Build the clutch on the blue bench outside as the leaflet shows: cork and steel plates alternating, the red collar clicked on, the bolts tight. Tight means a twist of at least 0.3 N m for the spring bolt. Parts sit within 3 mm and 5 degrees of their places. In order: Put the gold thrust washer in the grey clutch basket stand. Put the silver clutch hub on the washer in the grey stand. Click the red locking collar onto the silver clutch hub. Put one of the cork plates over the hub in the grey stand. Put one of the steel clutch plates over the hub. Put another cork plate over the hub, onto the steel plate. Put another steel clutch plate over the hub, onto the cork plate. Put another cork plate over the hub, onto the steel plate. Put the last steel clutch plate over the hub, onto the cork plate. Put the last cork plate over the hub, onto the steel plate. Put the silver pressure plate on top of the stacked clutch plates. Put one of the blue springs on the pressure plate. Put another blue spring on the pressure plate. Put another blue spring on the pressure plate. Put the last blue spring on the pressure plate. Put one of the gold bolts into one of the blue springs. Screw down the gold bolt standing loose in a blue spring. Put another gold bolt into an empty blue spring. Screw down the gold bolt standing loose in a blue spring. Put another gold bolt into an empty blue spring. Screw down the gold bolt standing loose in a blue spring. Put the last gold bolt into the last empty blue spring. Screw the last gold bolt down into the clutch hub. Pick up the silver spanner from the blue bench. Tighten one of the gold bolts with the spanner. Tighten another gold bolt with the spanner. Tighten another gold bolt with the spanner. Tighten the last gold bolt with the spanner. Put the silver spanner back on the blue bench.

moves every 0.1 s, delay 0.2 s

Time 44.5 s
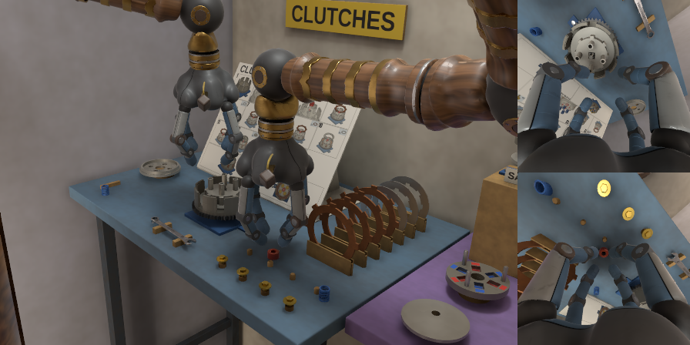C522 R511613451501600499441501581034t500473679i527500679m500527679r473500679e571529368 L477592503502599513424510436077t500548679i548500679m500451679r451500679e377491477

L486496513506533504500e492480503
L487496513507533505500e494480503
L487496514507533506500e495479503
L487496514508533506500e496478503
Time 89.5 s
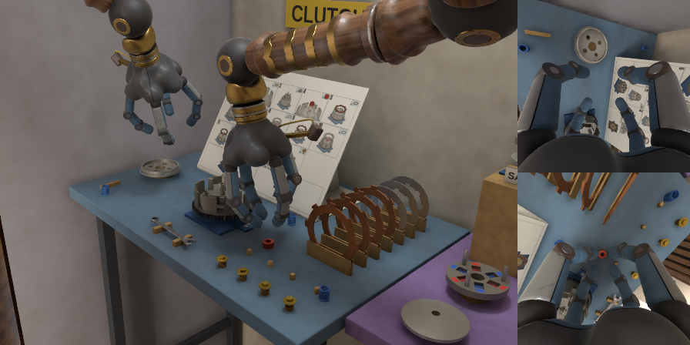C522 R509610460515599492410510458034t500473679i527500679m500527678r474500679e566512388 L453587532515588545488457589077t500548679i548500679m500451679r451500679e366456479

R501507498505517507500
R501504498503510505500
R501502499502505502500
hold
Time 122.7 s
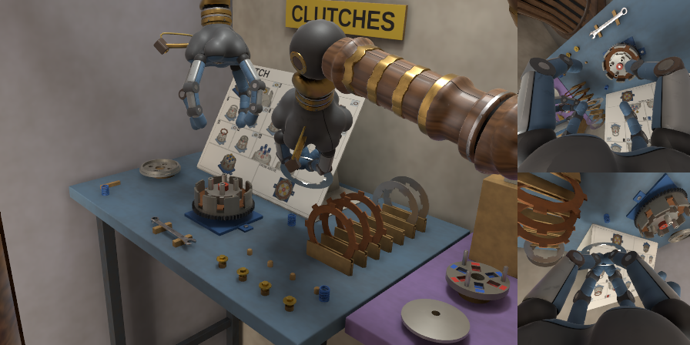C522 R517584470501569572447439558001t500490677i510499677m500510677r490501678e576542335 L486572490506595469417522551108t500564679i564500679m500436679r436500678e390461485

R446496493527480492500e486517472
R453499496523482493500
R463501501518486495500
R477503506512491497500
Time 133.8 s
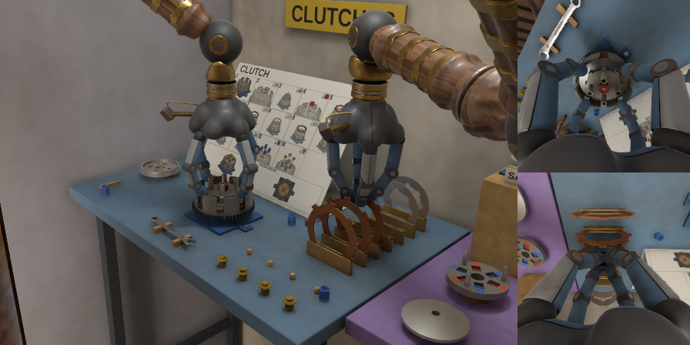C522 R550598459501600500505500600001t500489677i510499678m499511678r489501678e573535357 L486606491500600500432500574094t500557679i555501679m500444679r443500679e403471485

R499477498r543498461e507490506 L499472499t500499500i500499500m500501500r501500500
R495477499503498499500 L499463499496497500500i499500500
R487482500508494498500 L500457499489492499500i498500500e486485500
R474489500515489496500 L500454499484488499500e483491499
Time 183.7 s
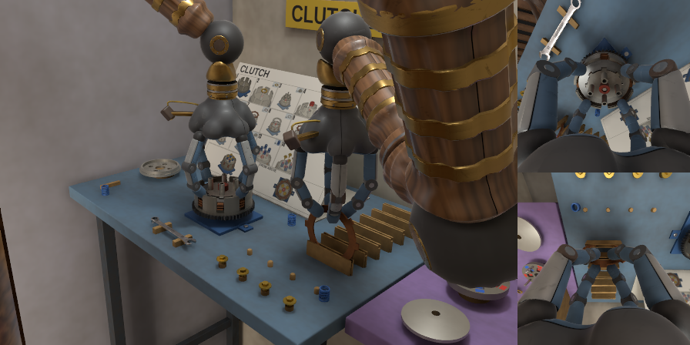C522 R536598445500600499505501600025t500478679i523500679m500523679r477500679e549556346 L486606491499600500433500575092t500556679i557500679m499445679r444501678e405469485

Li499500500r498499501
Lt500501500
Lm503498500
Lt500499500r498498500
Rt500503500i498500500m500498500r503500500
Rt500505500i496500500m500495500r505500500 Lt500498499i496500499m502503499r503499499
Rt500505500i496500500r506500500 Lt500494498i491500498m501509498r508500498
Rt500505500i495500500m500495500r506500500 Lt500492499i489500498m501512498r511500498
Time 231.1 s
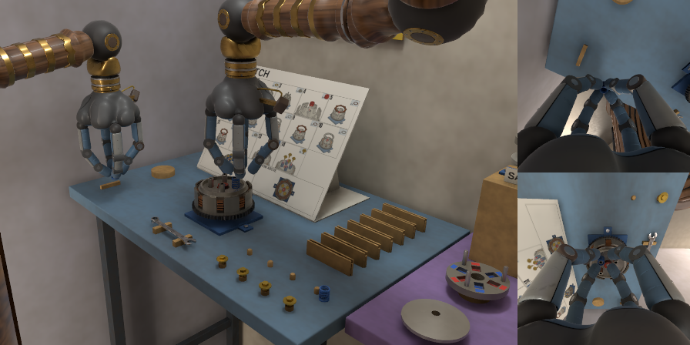C522 R498595481500600501400500506026t500477679i523500679m500523678r477500679e559513392 L427607515500600501595500532012t500516678i516500678m500485678r485500678e360541435

R527513447499505500500e533516461 L537484483499537500500e506484524
R527513448499505500500e530516458 L537484483499537499500e508483525
R528512448499506500500e527515455 L537483484499536499500e510482525
R528513447499506500500e526514454 L537483483499536500500e513482525
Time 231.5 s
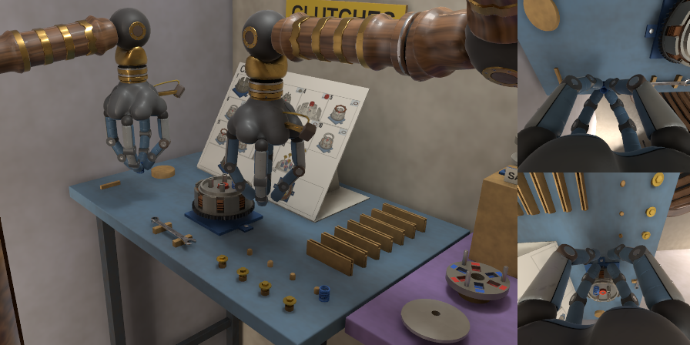C522 R509601459500600502401499514026t500477679i523500679m500523678r477500679e575521373 L443600507500600500597500476012t500516678i516500678m500485678r485500678e361535444

R528513447499505499500 L537484483500536500500e515482526
R528513448499505499500 L537484483500536499500e517481526
R526512452498505500500 L536485484499536499500e519481525
R522511457498504500500 L535488484499536500500e522482523
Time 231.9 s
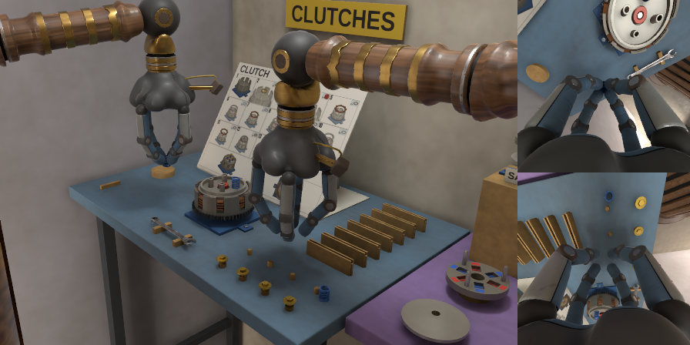C522 R520606436500600502403500522026t500477679i523500679m500523678r477500679e586526350 L460594500500600500570500429012t500516678i516500678m500485678r485500678e367527455

R517508467499503500500 L533495485499535500500e523484520
R512505479499502500500 L529504487500534499500e522487517
R506503488 L522511489500528499500
L513511493500519500500
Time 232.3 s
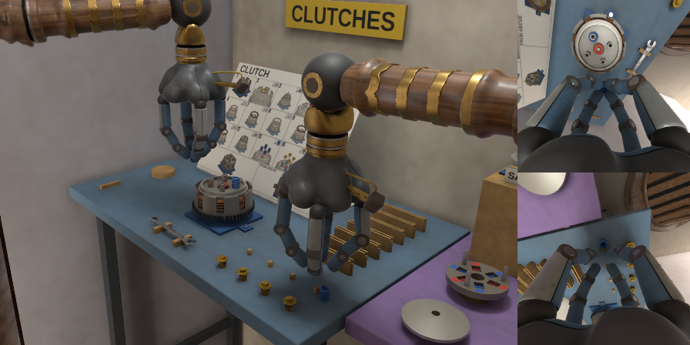C522 R529610420500600501404499528026t500477679i523500679m500523678r477500679e591527335 L474590493500600499523500403012t500516678i516500678m500485678r485500678e376520463

L507507496500511500500i485501491r516499490
L502503498
R500499499
hold
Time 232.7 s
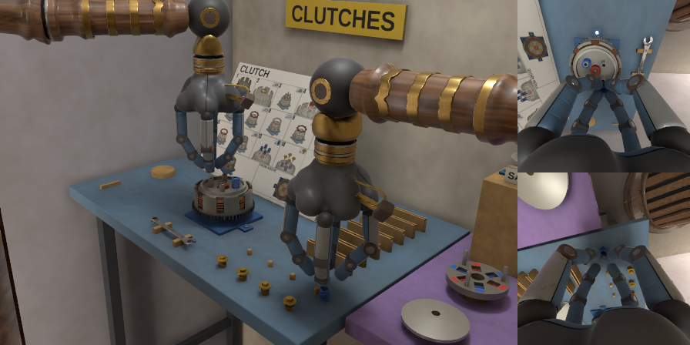C522 R530611418500600500404500528026t500477679i523500679m500523678r477500679e591527334 L480595491499600500497500400012t500516678i516500678m500485678r485500678e379519465

hold
hold
hold
R500500500 L499500500
hold
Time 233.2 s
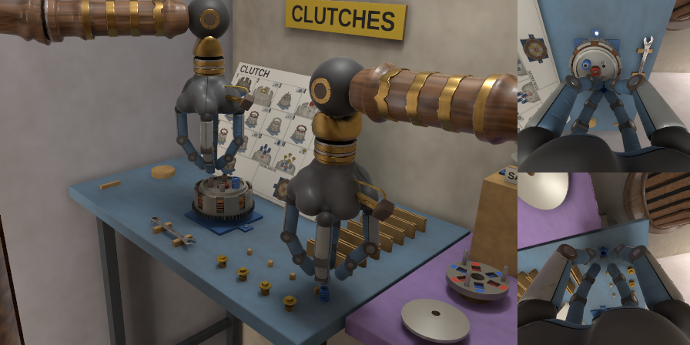C522 R530611418500600500404500528026t500477679i523500679m500523678r477500679e591527334 L480595491500600500497500400012t500516678i516500678m500485678r485500678e379519465

hold
hold
R499504498500501500500t500499500i501500500m500501500r499500500 L500503498500502500500
R499509498 L499508498500503499500
R499514498 L499512499
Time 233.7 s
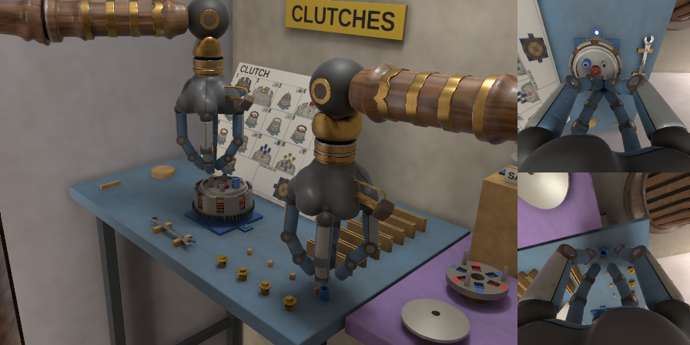C522 R530611418500600500404500528026t500477679i523500679m500523678r477500679e591528335 L480595491500600500497500400012t500516678i516500678m500485678r485500678e379519465

R500516499 L500513500
R501515499 L500511499
R500511499 L500509498e504500501
R500506499 Le504499502
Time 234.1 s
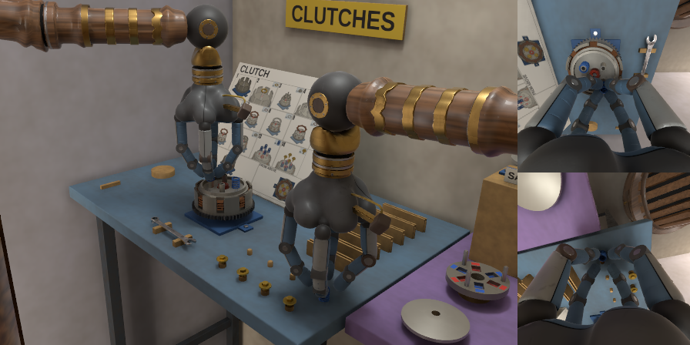C522 R530618418500600500404500529027t500476679i524500679m500524678r476500679e589530334 L480601491500600499495499400012t500516678i516500678m500485678r485500678e379522463

hold
hold
hold
hold
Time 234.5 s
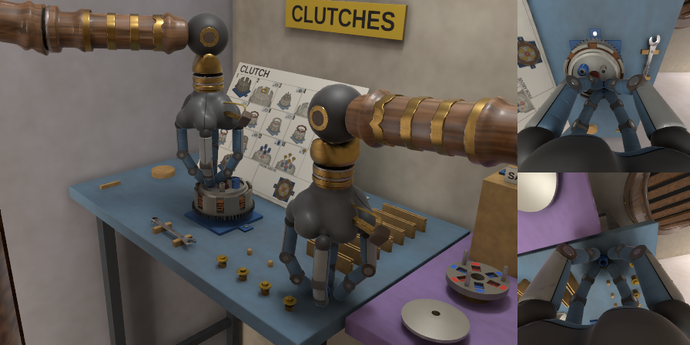C522 R530620418500600500404500529027t500476679i524500679m500524678r476500679e589530334 L480603491500600500495500400012t500516678i516500678m500485678r485500678e379521463

Lt500492496i489500494m500512494r512500494
Lt500497499i496500498m500504498r504500498
Lt500501500i501500500m500499500r499500500
Lt500501500
Lt500502499i502500499m500499499r499500499
Lt500503499i502500499m500498499r498500499
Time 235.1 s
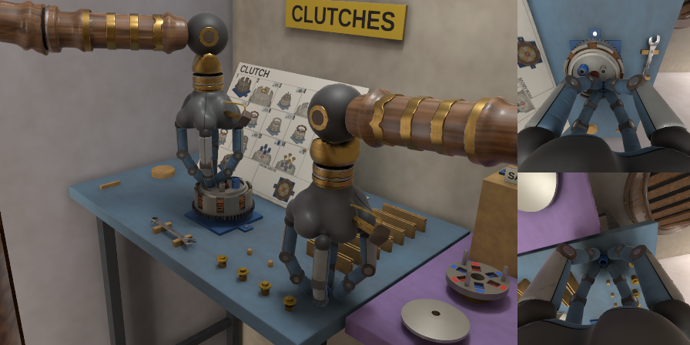C522 R530620418500600500404500529027t500476679i524500679m500524678r476500679e589530334 L480602491500600500495500400015t500517678i518500678m500483679r483500678e379521463

Lt500503500i503500500m500497500r497500500
Lm500497500r497500500
Lr497500501
Lt500502501i502500501m500498501r497500501
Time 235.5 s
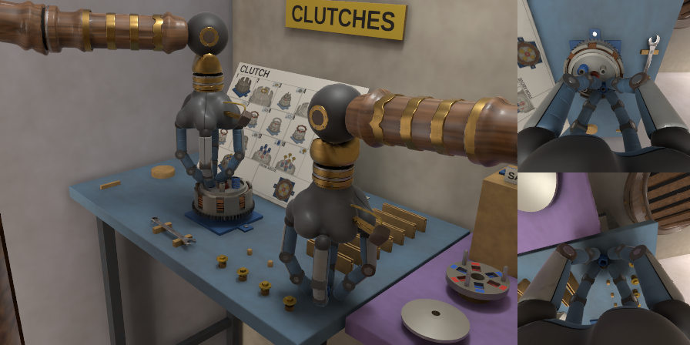C522 R530620418500600500404500529027t500476679i524500679m500524678r476500679e589530334 L480602491500600499495500400020t500520677i520500677m500480678r481500678e379521463

Lt500502501m500498501
Lt500502501i502500501r498500501
hold
Rt500502500i497500500m500498500r503500500 Lm500499500
Rt500504500i495500500m500496500r505500500 Lt500501500
Rt500504501i495500500r505500500
Rt500504500i495500499m500496500r505500499
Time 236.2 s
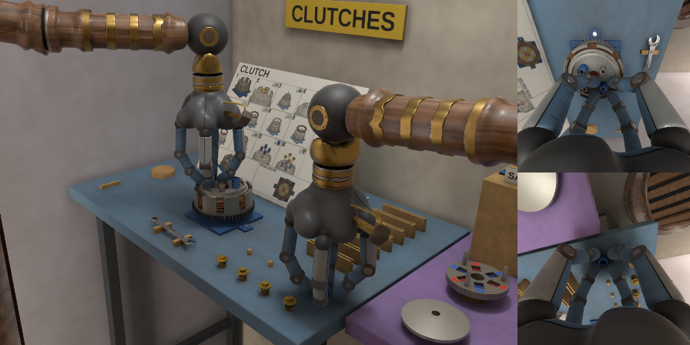C522 R530620418500600500404500529024t500478679i522500679m500522679r478500679e589530334 L480602491500600500495500400026t500523679i523500679m500477679r478500679e379521463

Rt500502500i499500499m500498500r501500499
Rt500504498i494500497m500495498r506500497
Rt500502500i498500500m500498500r502500500
Rt500503499i497500499m500496499r503500499
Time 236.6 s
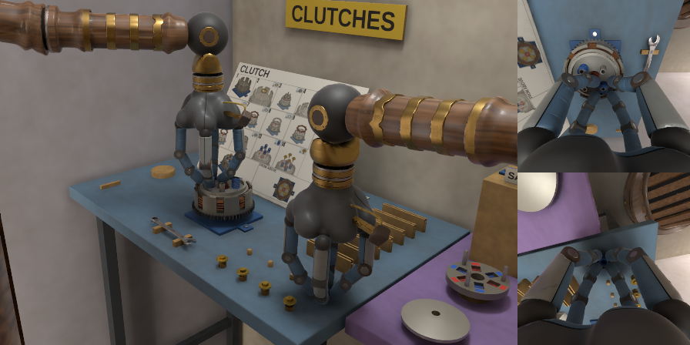C522 R530620418500600500404500529016t500482679i518500678m500518678r483500678e589530334 L480602491500600500495500400027t500523679i523500679m500477679r478500679e379521463

Rt500506497i490500495m500491495r510500495
Rt500511493i484500490m500484490r516500490
R499498499t500510494i485500491m500486492r514500491
R499493499r514500491 L499493499
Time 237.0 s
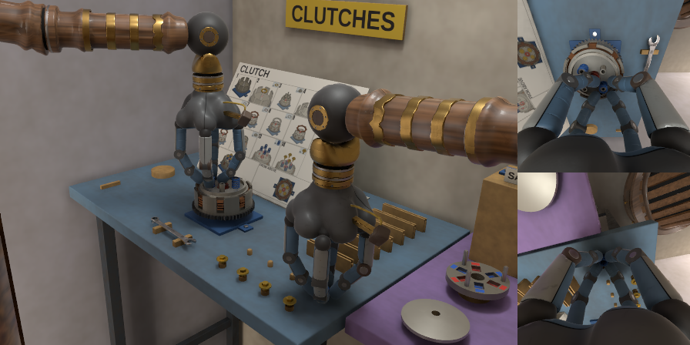C522 R530620418500600500404500529012t500484678i516500678m500516677r484500678e589530334 L480602491500600500495500400027t500523679i523500679m500477679r478500679e379521463

R500487499r515500492 L499486499
R498481503m500486492 L500480500500501500500r499500500
R494478509 L499479503502503501500
R486479523500498499500 L496485514506508501500
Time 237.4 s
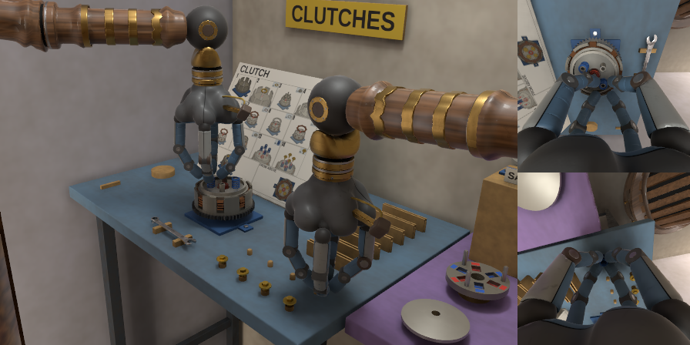C522 R529615419500600500404500529012t500484678i516500677m500516677r484500677e590529335 L479597491501600500494500400027t500523679i523500679m500477679r477500679e378520464

R479482536500496499500 L493494526511514501500e496482510
R473483546500496500500 L489500539516521501500e491479510
R471483550500496500500 L486503547520526501500e486480507
R469482550501495500500 L485504550521528502500e482482504
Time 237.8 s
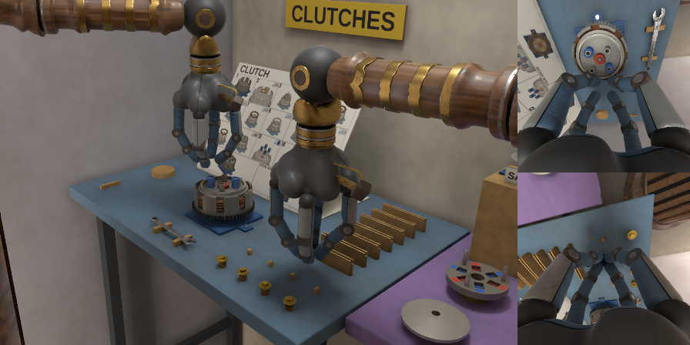C522 R522607434500600500403500525012t500484678i516500677m500516677r484500678e585527352 L477594503500599515474515405027t500523679i523500679m500477679r477500679e376512468

R469481550501495500500 L485504550522529502500e480483501
R471481550501496500500 L485504550522529501500e478485499
R472482550501496500500 L484504551522529501500e478488497
R471482550502496501500 L484505551523529501500e479491495
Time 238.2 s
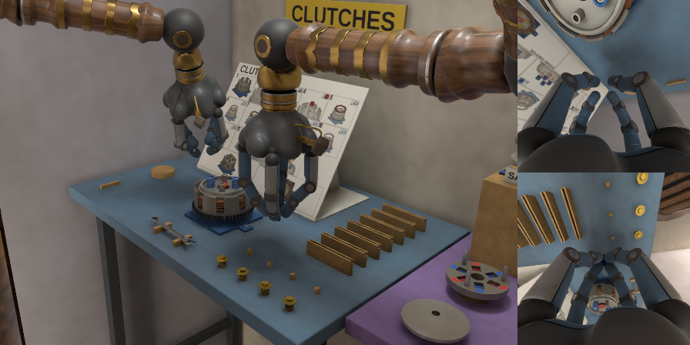C522 R509599457501600499402501519012t500484678i516500677m500516677r484500678e573521375 L471596527511590543437540433027t500523679i523500679m500477679r477500679e367504469

R471482550502496501500 L485505552523529501500e482493495
R472484550501495500500 L485505551522529501500e486496495
R472488550501495500500 L484505551522529501500e491502494
R475496545502496500500 L484504548521527500500
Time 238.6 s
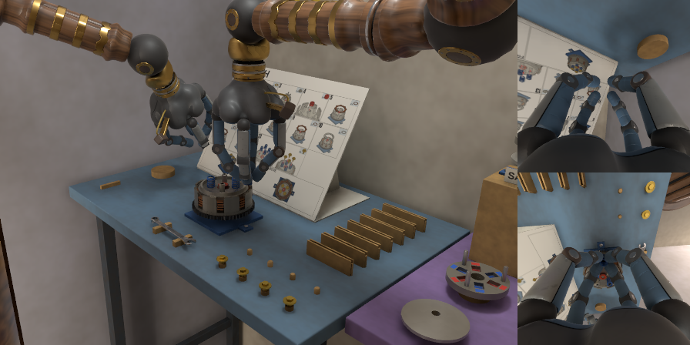C522 R496592479500600499401500512012t500484678i516500677m500516677r484500678e556512395 L466598551532573561417553481027t500523679i523500679m500477679r477500679e359500467

R480506537502497500500 L487504540518524500500
R488510524502498500500 L491503528513517501500
R495509512i485499491m500487492r515500491 L494501517508510500500
R501505504502499500500 L499499506504505500500
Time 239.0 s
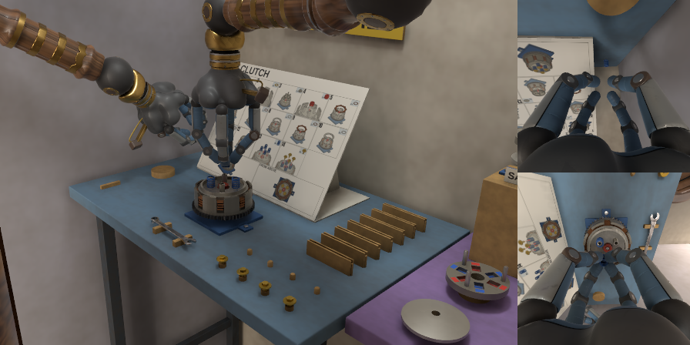C522 R486593496500600498400500507012t500484678i516500677m500516677r484500678e537506407 L461600570553557562417551524027t500523679i523500679m500477679r477500679e358504465

L500498500
hold
hold
R500504499501499500500 L503502503
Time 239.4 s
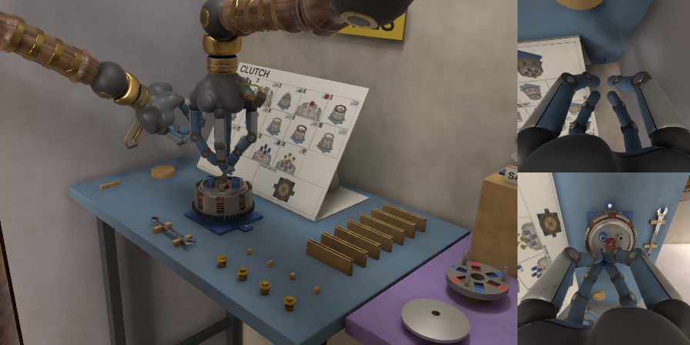C522 R486595498500600500400500506011t500484678i516500677m500516677r485500677e536506407 L461600572556555562419550529027t500523679i523500679m500477679r477500679e359505465

R500508499501498500500 L507505506
R501511498 L510507508
R502512498 L510506508
R501512498 L510505505
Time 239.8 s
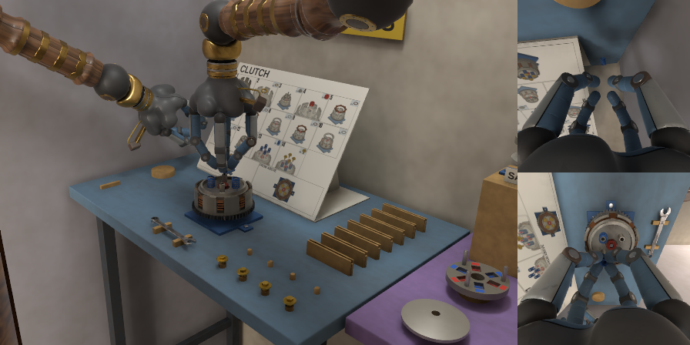C522 R486598498500600500400500504011t500484678i516500677m500516677r485500677e535507406 L463602575556555562419550529027t500523679i523500679m500477679r477500679e363507466

R500509498 L508503502
R500504498 L507501498
L506499496
L506499494
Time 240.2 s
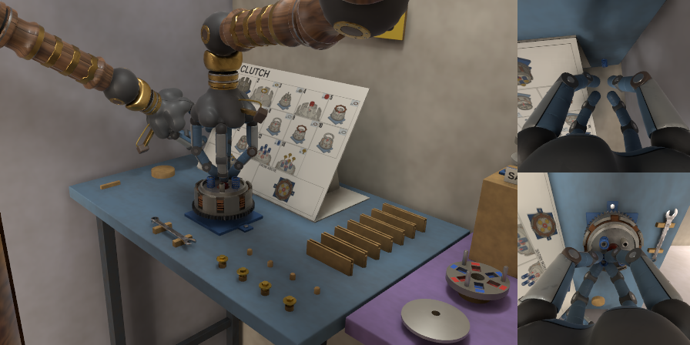C522 R486603498500600500400500504011t500484678i516500677m500516677r485500677e533509406 L467605576556555562419550529026t500523679i523500679m499478678r477500679e368509467

L504499494m501498501
L503499496
hold
Ri485500491m500488493r516499490 Lm501497501
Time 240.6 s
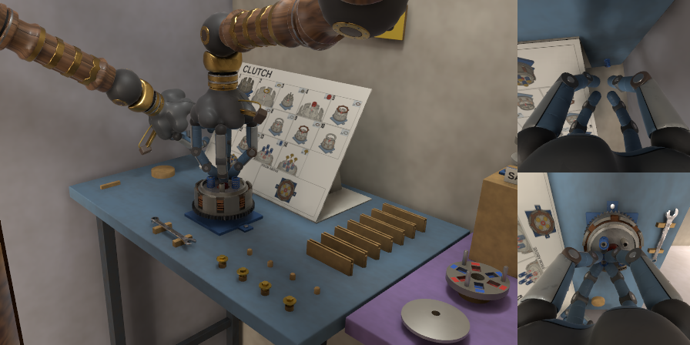C522 R486603498500600501400500504012t500484678i516500677m500516677r485500677e533509406 L468605575556555562419550529026t500523679i523500679m499478678r477500679e368509467

Lm502498501
hold
hold
R500498497 L500498498
Lm500499500
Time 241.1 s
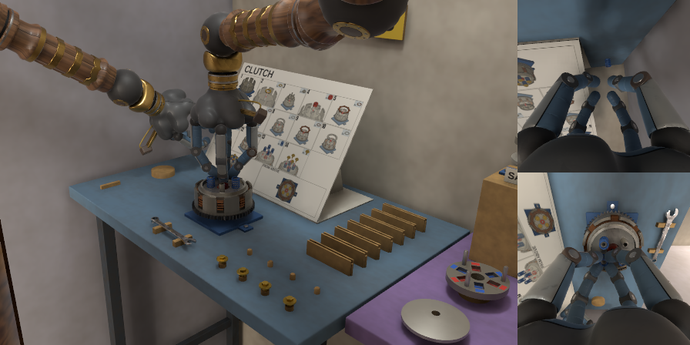C522 R486603498500600501400500504012t500484678i516500677m500516677r485500677e533509406 L469605575556555562419550529028t500523679i523500679m501476679r477500679e368509467

L500498498m499500500
hold
Lm499501500
hold
Rt500505498i492500496m500494497r508500496
Rt500501500i499500500m500499500r501500500
Rt500499500i501500500m500501500r499500500
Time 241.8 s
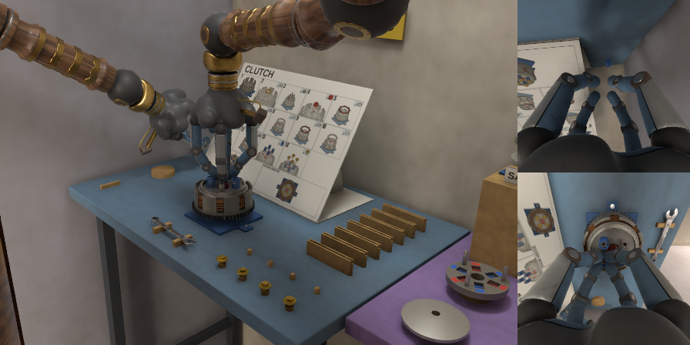C522 R486602498500600501400500504012t500484678i515500677m500516677r484500677e534509406 L469605575556555562419550529027t500523679i523500679m500477679r477500679e368509467

Rt500499499i502500499m500502499r499500499
Rt500498499i502500499m500502499r499500499
Rt500497500i503500500m500503500r498500500
Rt500497500r498500500
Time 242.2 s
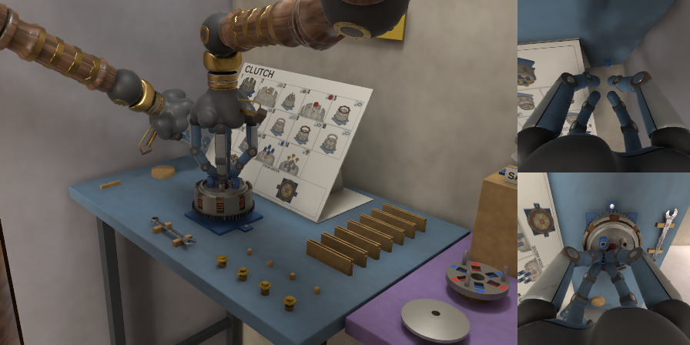C522 R486602498500600501400500504017t500482678i518500677m500518677r481500678e534509406 L468605575556555562419550529027t500523679i523500679m500477679r477500679e368509467

Rm500501500
Ri502500500m500501500r498500500
Rt500498501i502500501m500502501r498500501
Ri503500501m500503501r498500501
Rr498500501
Rm500502501
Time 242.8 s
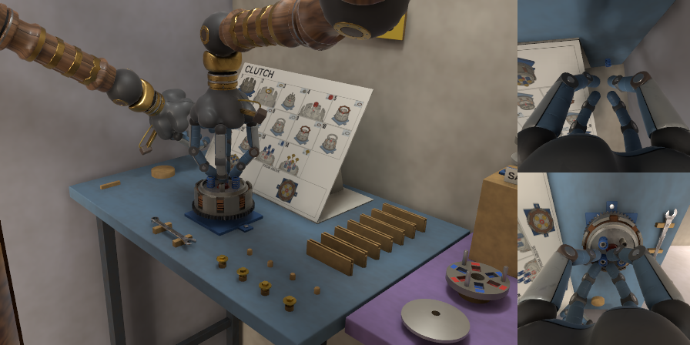C522 R486602498500600501400500504025t500478679i522500678m500522678r478500679e534509406 L468605575556555562419550529027t500523679i523500679m500477679r477500679e368509467

Rt500499500 L501498498
L502498497
L503498495
L504499494
R500495498 L505499493m501499500
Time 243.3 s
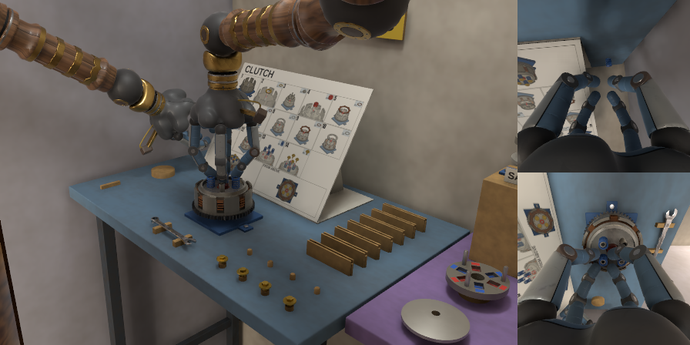C522 R486602498500600501400500504027t500477679i523500678m500523679r477500679e534509406 L469604574556555562419550529027t500523679i523500679m499477679r477500679e367509467

R500489498e500493504 L506499492
R501482497e504491504 L506498492
R501477494e507492502 L506498492m502497501
R500482485500499500500e512497497 L505498492m502497501
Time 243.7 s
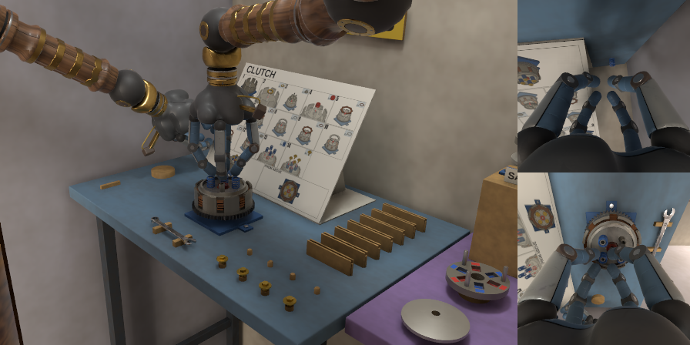C522 R486598497500600501400500504027t500477679i523500678m500523679r477500679e536507406 L471604572556555562419550529025t500523679i523500679m499479678r477500679e367510466

R500492471500498500500e520506490 L506499492
R500502456499497501500e527515482 L505499493m502497501
R500506445499497501500e531520476 L504498495m502496501
R500509438499496500500e531522472 L502498496
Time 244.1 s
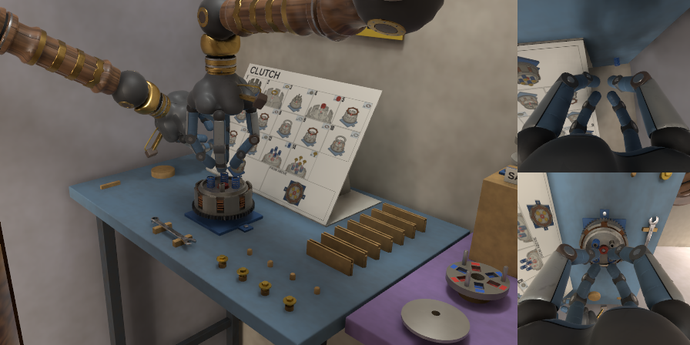C522 R486595483500600501400500501027t500477679i523500678m500523679r477500679e547510401 L473605569556555562419550529026t500523679i523500679m499478678r477500679e367511465

R499510435499496500500e528521471 Lm502496501
R499510434499496500500e525520470
R499510435499496500500e523519469 Lm501498501
R499510435498496500500e520517470
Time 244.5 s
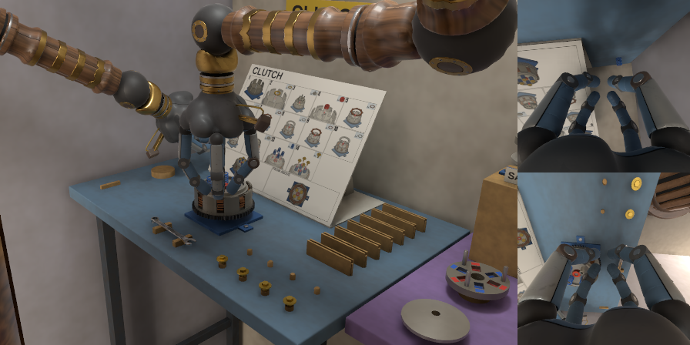C522 R485598459500600502400500496027t500477679i523500678m500523679r477500679e561519387 L474604568556555562419550529029t500523679i523500679m501475679r477500679e366511465

R499509435498496500500e518516470 Lm500500501
R499509438499496500500e516514472
R499508445499497500500 L500499499m499502500
R499507457498497500500
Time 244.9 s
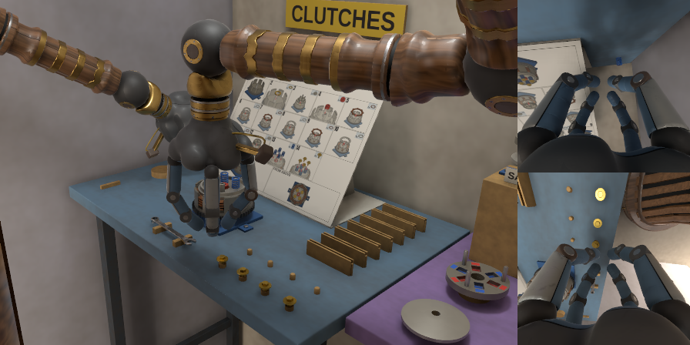C522 R484602432500600502401500490027t500477679i523500678m500523679r477500679e570526372 L474604568556555562419550529029t500523679i523500679m501475680r477500679e367511465

R500505471
R500502484499499499500
hold
R500500498
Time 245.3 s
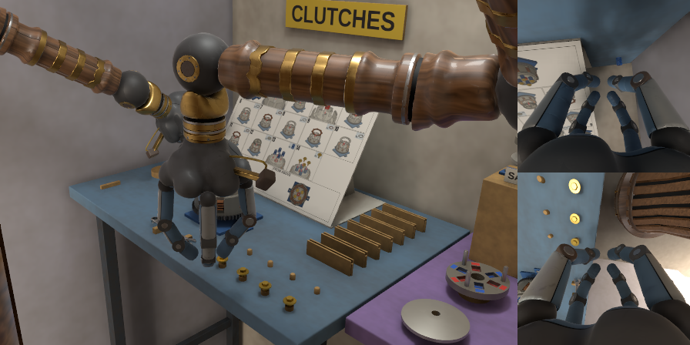C522 R484604419500600501401500487027t500477679i523500678m500523679r477500679e573529366 L474604568556555562419550529028t500523679i523500679m500476679r477500679e367511465

hold
hold
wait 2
R501500499
hold
